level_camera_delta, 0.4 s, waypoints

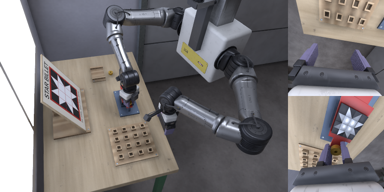R -14 953 801, 0 100 0, 66 0 75, 27. L 156 876 623, 0 100 0, -28 0 96, 94. Camera 1034, 5 75 66, 100 -7 0

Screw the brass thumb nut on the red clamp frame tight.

R500500500500500500515 L500500500500499500500
